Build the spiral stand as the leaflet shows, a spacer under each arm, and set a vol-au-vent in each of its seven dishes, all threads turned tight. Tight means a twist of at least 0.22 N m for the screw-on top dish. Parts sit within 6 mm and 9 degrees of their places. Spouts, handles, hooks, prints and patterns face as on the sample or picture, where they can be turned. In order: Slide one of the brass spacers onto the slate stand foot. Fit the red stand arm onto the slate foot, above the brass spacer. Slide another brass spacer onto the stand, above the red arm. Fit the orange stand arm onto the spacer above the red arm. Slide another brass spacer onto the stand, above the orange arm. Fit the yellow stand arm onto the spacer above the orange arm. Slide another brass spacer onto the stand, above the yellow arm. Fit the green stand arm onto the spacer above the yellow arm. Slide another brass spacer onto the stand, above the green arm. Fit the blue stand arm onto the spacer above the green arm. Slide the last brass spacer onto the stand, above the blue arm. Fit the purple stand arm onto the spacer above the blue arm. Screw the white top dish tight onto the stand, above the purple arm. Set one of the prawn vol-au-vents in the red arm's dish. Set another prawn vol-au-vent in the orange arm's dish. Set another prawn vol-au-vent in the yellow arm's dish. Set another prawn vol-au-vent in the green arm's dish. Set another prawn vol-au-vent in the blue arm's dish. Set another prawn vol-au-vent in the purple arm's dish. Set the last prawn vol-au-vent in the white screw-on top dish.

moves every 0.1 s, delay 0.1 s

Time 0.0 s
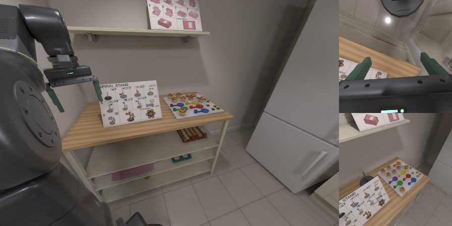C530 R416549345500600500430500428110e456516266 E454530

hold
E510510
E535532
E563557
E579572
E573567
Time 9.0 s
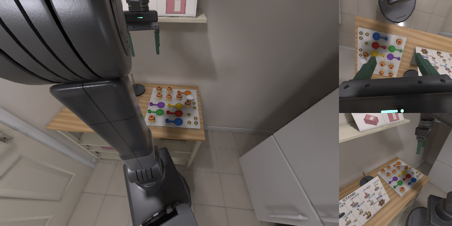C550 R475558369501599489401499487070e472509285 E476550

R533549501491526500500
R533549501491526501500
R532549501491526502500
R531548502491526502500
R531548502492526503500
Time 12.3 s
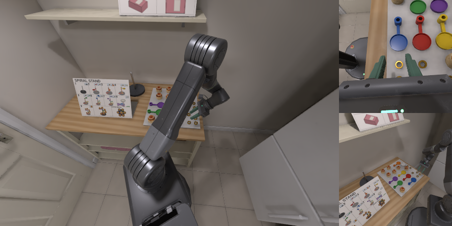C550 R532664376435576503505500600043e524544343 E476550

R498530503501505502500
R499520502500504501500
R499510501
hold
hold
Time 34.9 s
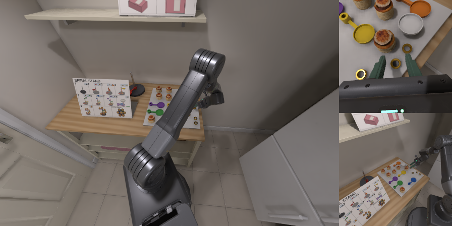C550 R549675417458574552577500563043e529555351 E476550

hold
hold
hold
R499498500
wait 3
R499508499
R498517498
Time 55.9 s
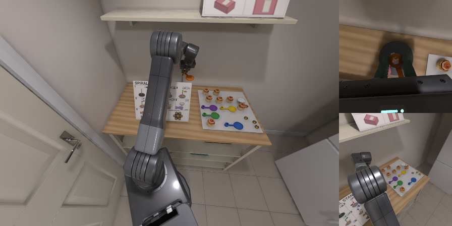C550 R525629469492587549599500515028e492544361 E476550

hold
hold
R499498498
R499500499
R499507499
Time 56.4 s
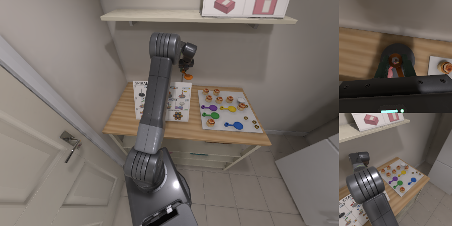C550 R524629470492587549599500515028e492545361 E476550

R499514499
R499515498
R499511498
R500509498
R500512498
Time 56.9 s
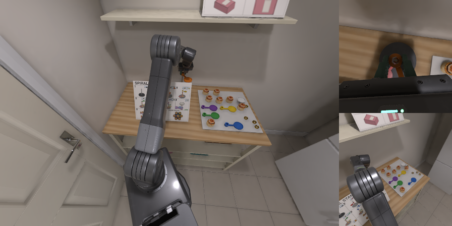C550 R524636470493587550599500515028e492547363 E476550

R499522498
R499530498
R499534498
R499535498
R499536498
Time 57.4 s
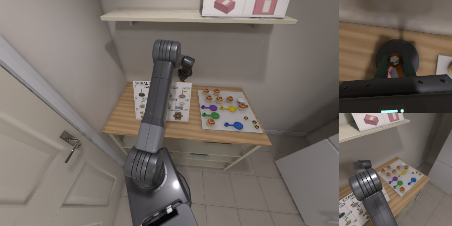C550 R524652470493587549599500515028e493554368 E476550

R499535498
R499530498
R499524498
R499516498
R499508498500500500515
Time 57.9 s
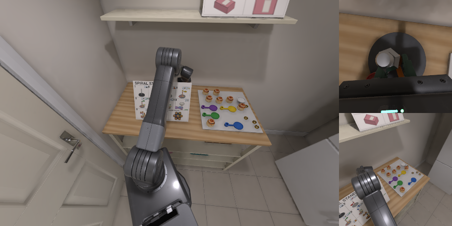C550 R524668470493587549599500515028e495562373 E476550

R499503498
R499500498
hold
hold
hold
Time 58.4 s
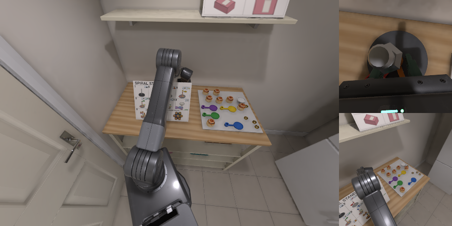C550 R524669470493587549599500515043e495562373 E476550

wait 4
R500499499
hold
hold
hold
R501487493
R503473487
R509460479501500500500
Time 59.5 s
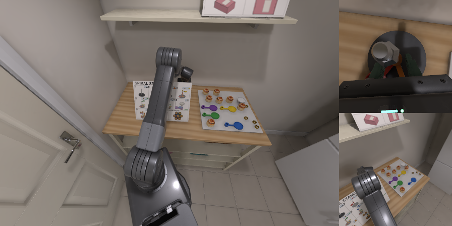C550 R525664467493587549599500515043e495558370 E476550

R516454474
R527454471501500500500
R536460469502500500500
R543468469502500501500
R548473470502500501500
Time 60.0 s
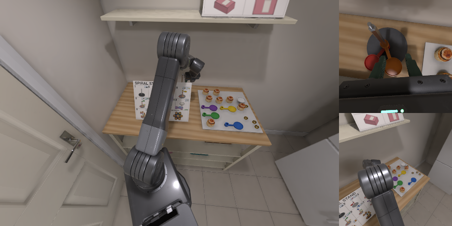C550 R541641452492585552599500515043e502542355 E476550

R550476470502500500500
R550475469502499500500
R549475469502500500500
R549475470502500500500
R549476470502500500500
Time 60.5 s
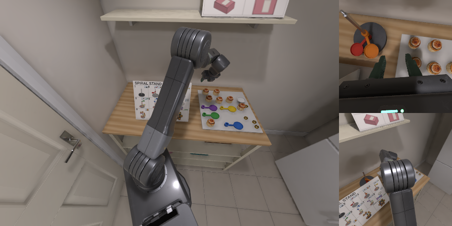C550 R569628436492583556599500515043e514538344 E476550

R550476470502500500500
R550476470502500500500
R549476470502500501500
R549476470502500501500
R549475470502500500500
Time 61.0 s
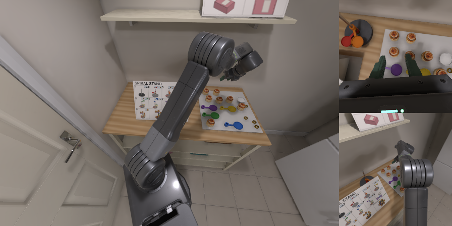C550 R600614418491580559599500515043e527540335 E476550

R548477471502500500500
R545478473502500500500
R534483479502500500500
R522488486
R510494493
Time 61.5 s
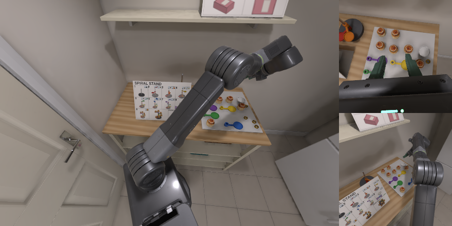C550 R618605407490578561599500516043e539547330 E476550

R502498498
hold
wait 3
R498500501
hold
hold
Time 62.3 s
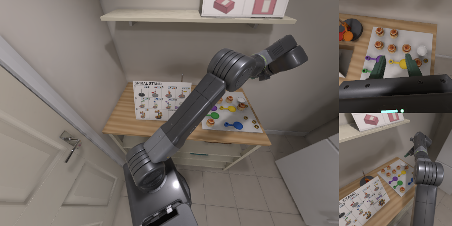C550 R619605407490578561599500515043e540548330 E476550

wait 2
R498499500 B500499500
R497499500
R496500500 B499498500
B498498500
R496499499 B498497500
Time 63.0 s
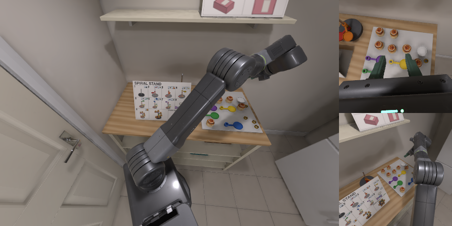C550 R618605407490578561599500515043e540547330 E476550

R495499499 B498496500
R494499501 B498496500
R494499501 B498496500
R492498500 B497495500
R492499500 B497494500
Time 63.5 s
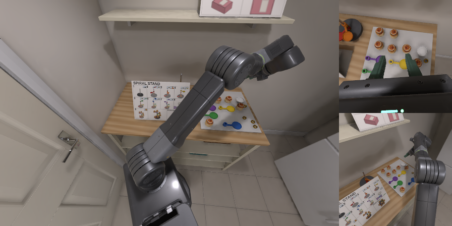C550 R616605407490578561599500515043e538545329 E476550

R493500500 B496494500
R492499500 B496494500
R490499500 B496493500
R490499500 B496492500
R490500500 B496492500
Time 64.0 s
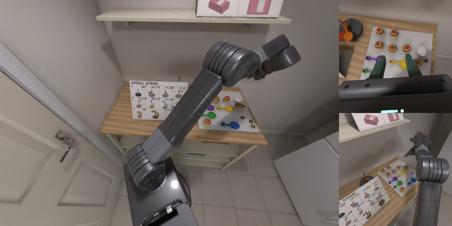C550 R611605408490578561599500515043e535542329 E476550

R490499500 B496491500
R488498500 B495491500
R488499501 B494491500
R488500501 B494490500
R487499500 B495489500
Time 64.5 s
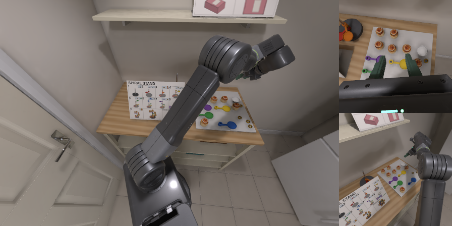C550 R606605408490578561599500515043e531538328 E476550

R487499500 B494489500
R486499501 B494489500
R486499500 B494489500
R486500501 B494488500
R485500501 B493488500
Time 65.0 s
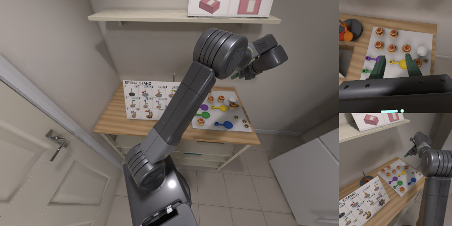C550 R599605409490578561599500515043e526534327 E476550

R485499501 B493487500
R484499500 B493487500
R484499501 B493487500
R484499501 B492487500
R483499501 B492486500
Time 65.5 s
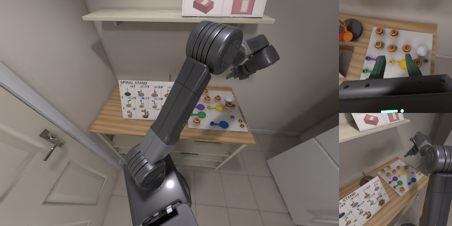C550 R591605409490578561599500515043e521530325 E476550

R484499500 B492486500
R483499501 B492486500
R482499501 B492486500
R482499501 B492485500
R483500501 B492485500
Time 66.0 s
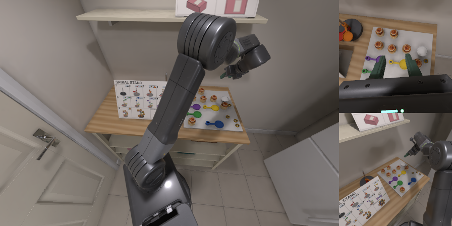C550 R582605410491578561599500515043e515526324 E476550

R483499501 B492485500
R482499500 B492485500
R482499500 B492485500
R482499501 B492485501
R482500501 B492485501
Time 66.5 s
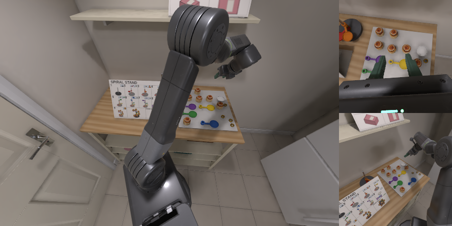C550 R573605411491578561599500515043e509523322 E476550

R482499501 B492485500
R482499501 B491485499
R482499501 B491485500
R483499500 B492485500
R482499501 B492485500
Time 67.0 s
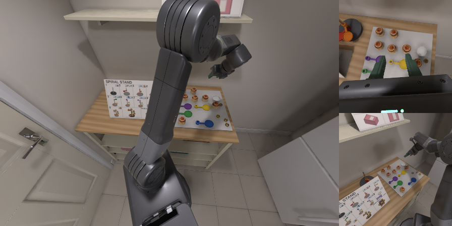C550 R562605412491578561599500515043e503520320 E476550

R482500502 B492485500
R482499501 B492485500
R482499500 B492485500
R483500500 B492486500
R483499501 B492486500
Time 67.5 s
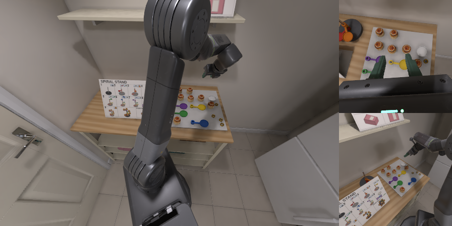C550 R554605413491578561599500515043e498518318 E476550

R483499501 B492486500
R484499500 B492486500
R484500500 B492486500
R483499500 B493486500
R484499501 B493487500
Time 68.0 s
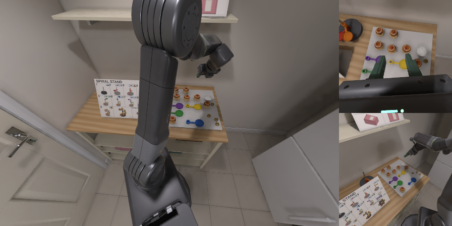C550 R545605414490578561599500515043e494516316 E476550

R484500501 B493487500
R485499500 B493487500
R486499501 B493488500
R486499501 B493488500
R485499500 B493488500
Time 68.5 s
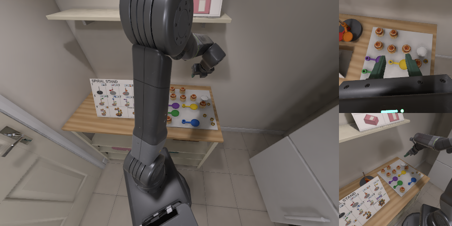C550 R537605414490578561599500515043e490515314 E476550

R486500500 B494489500
R487500500 B494489500
R487499500 B494489500
R488499500 B495490500
R489499500 B495491500
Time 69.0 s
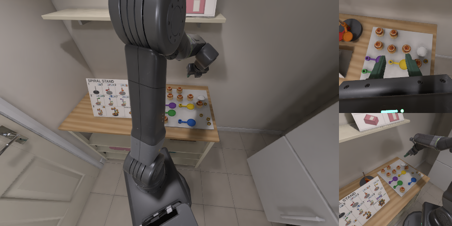C550 R530605415490578561599500515043e487514313 E476550

R488499501 B495491500
R489499500 B495491500
R490500500 B495491500
R491500500 B496492500
R491499500 B496493500
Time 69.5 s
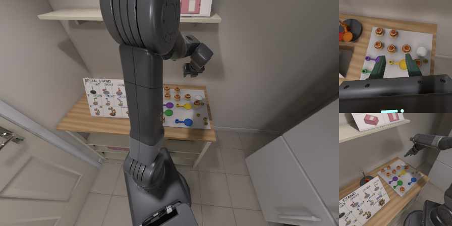C550 R525605416490579561599500515043e485513312 E476550

R491499500 B496493500
R492499499 B496494501
R493499499 B497494500
R492499500 B498495500
R494500500 B498495500
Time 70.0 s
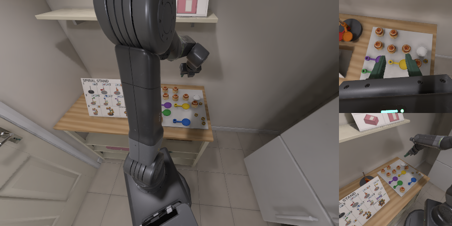C550 R521605416490578561599500515043e483513311 E476550

R495500500 B498496500
R495499499 B498496500
R495499499 B498497500
R496499499 B498498500
R497499499 B499498500
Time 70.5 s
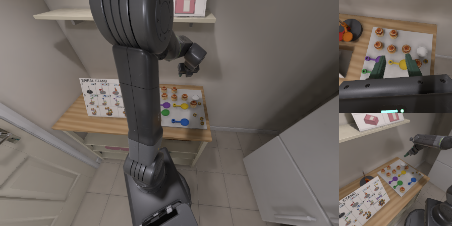C550 R519605416490579561599500515043e482513310 E476550

hold
hold
hold
R498499499
hold
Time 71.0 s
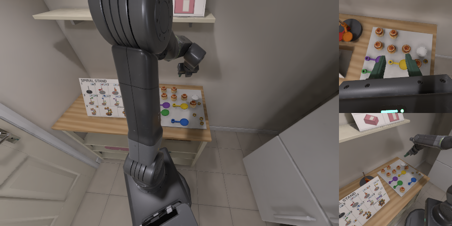C550 R518605416490579561599500515043e482513310 E476550

hold
R506510495
R513523490501500500500
R519534485
R523540482501500500500
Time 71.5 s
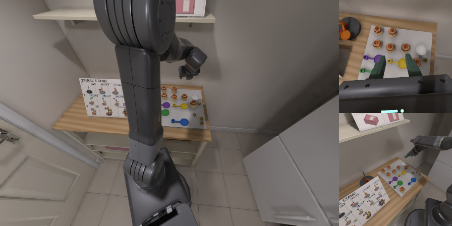C550 R522612413490578562599500515043e485514313 E476550

R525543481501500500500
R526544481501500500500
R526544481501500500500
R525544481501500500500
R525543481501500500500
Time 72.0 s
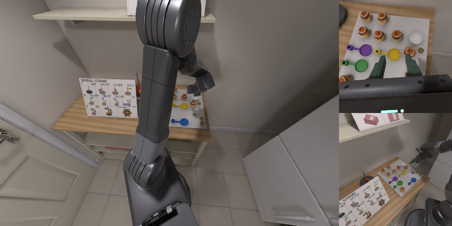C550 R536636403490577563599500515043e501521323 E476550

R525543481501500500500
R525544481501500500500
R525544482501500500500
R525543482501500500500
R523541482502500500500
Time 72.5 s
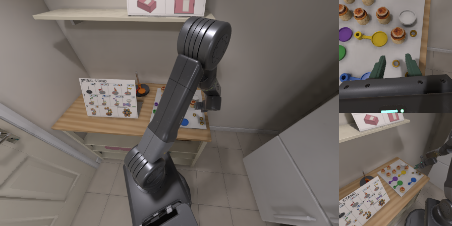C550 R551661393489575565599500515043e523534331 E476550

R518533485
R513523490
R507512494
hold
hold
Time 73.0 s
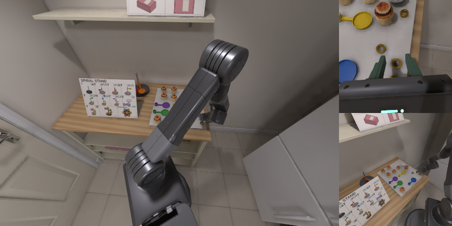C550 R558675388489574566599500516043e534543332 E476550

hold
R499508501
R498517502
R499517501
R499512500
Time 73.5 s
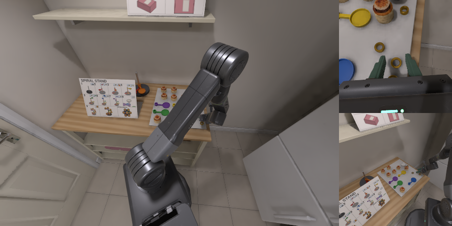C550 R558679388489574566599500516043e537547334 E476550

R499507499
R499504499
hold
R499500500
R499500500500500500460
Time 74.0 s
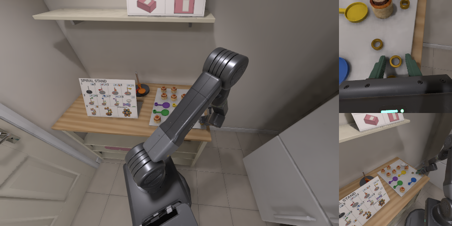C550 R558682388489574566599500515043e538549335 E476550

R499500500500500500460
R499499500500500500460
R499499499500500500465
hold
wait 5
R498486501
